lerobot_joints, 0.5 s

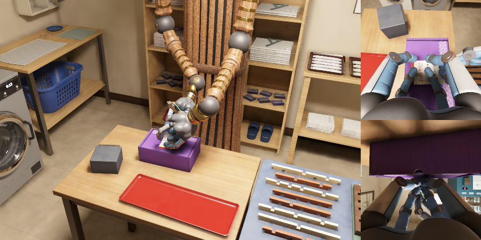R joints -27 -12 -21 79 -72 -50 49, 498 -1 113, 85 -9 -52, 45 66 60, 3, tips 0 -12 178, 10 0 179, 0 11 178, -11 0 179. L joints -42 8 42 71 40 -78 39, 570 -8 125, 3 -69 -72, -68 -54 49, 36, tips 0 28 179, 28 0 179, 0 -28 179, -28 0 179. Torso joints 724. Base. Camera 1697 537 1026, -78 -32 -54, -38 92 0
{"right_j1.pos": -27.0, "right_j2.pos": -12.5, "right_j3.pos": -20.9, "right_j4.pos": 79.3, "right_j5.pos": -71.7, "right_j6.pos": -49.9, "right_j7.pos": 48.8, "right_grip.pos": 2, "right_thumb_x.pos": 0.0, "right_thumb_y.pos": -11.6, "right_thumb_z.pos": 177.8, "right_index_x.pos": 10.3, "right_index_y.pos": 0.0, "right_index_z.pos": 179.0, "right_middle_x.pos": -0.5, "right_middle_y.pos": 11.0, "right_middle_z.pos": 178.2, "right_ring_x.pos": -10.7, "right_ring_y.pos": -0.2, "right_ring_z.pos": 178.9, "left_j1.pos": -42.1, "left_j2.pos": 7.8, "left_j3.pos": 42.2, "left_j4.pos": 71.1, "left_j5.pos": 39.8, "left_j6.pos": -77.9, "left_j7.pos": 38.7, "left_grip.pos": 18, "left_thumb_x.pos": 0.0, "left_thumb_y.pos": 27.7, "left_thumb_z.pos": 179.1, "left_index_x.pos": 27.7, "left_index_y.pos": 0.1, "left_index_z.pos": 178.8, "left_middle_x.pos": 0.1, "left_middle_y.pos": -28.0, "left_middle_z.pos": 178.8, "left_ring_x.pos": -28.0, "left_ring_y.pos": 0.2, "left_ring_z.pos": 178.9, "t1.pos": 724.0, "forward.pos": 0.0, "left.pos": 0.0, "turn_left.pos": 0.0}

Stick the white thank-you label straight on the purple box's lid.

{"right_j1.pos": -27.0, "right_j2.pos": -12.4, "right_j3.pos": -20.8, "right_j4.pos": 79.4, "right_j5.pos": -71.4, "right_j6.pos": -49.9, "right_j7.pos": 48.6, "right_grip.pos": 0, "right_thumb_x.pos": 0.0, "right_thumb_y.pos": -2.9, "right_thumb_z.pos": 172.2, "right_index_x.pos": -5.9, "right_index_y.pos": 0.2, "right_index_z.pos": 168.3, "right_middle_x.pos": 0.2, "right_middle_y.pos": -4.0, "right_middle_z.pos": 168.7, "right_ring_x.pos": 5.4, "right_ring_y.pos": 2.8, "right_ring_z.pos": 168.9, "left_j1.pos": -41.3, "left_j2.pos": 8.4, "left_j3.pos": 42.3, "left_j4.pos": 68.3, "left_j5.pos": 39.6, "left_j6.pos": -76.4, "left_j7.pos": 36.8, "left_grip.pos": 18, "left_thumb_x.pos": 0.0, "left_thumb_y.pos": 27.5, "left_thumb_z.pos": 179.2, "left_index_x.pos": 27.7, "left_index_y.pos": 0.1, "left_index_z.pos": 178.8, "left_middle_x.pos": 0.2, "left_middle_y.pos": -28.0, "left_middle_z.pos": 179.3, "left_ring_x.pos": -28.4, "left_ring_y.pos": -0.9, "left_ring_z.pos": 179.0, "t1.pos": 723.9, "forward.pos": 0.1, "left.pos": 0.0, "turn_left.pos": 0.0}
